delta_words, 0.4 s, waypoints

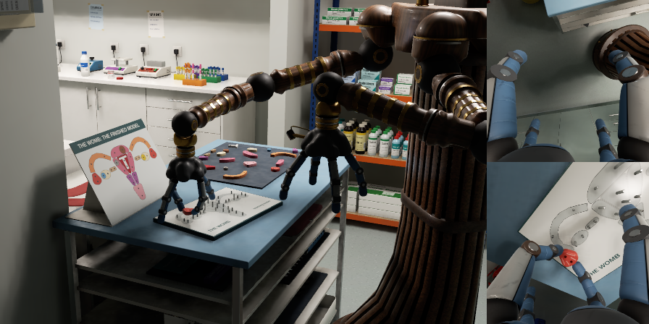R -175 712 1851, 2 100 1, 81 -1 -59, 34, tips 0 -26 179, 125 0 172, 0 27 178, -125 0 172. L 220 541 1533, 0 100 0, -16 0 99, 195, tips 0 110 179, 110 0 179, 0 -110 179, -110 0 179. Base. Camera 774, 0 29 96, 100 -1 0

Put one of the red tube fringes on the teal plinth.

R left 3 down 13 tipleft 1 close 14t500504498i501500500m500495498r500500500 L up 1 away 1 ccw 1 B501500501
